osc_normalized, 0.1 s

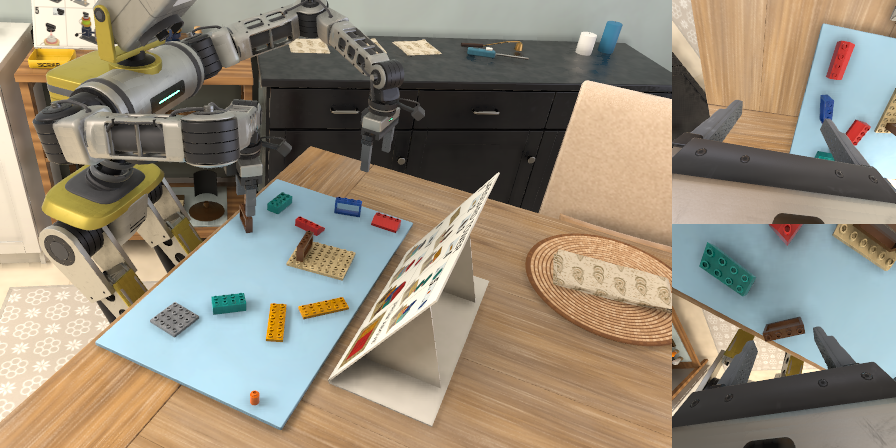R 263 44 79, 0 0 -100, 66 -75 0, 79. L 488 293 130, 0 0 -100, -14 -99 0, 110. Base. Camera 796 -969 835, -24 78 -58, 93 35 8

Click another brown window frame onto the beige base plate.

[0.005, 0.006, -0.038, 0.000, 0.000, 0.016, -0.44, 0.000, 0.000, 0.000, 0.000, 0.000, 0.000, -1.00, 0.000, 0.000, 0.000]
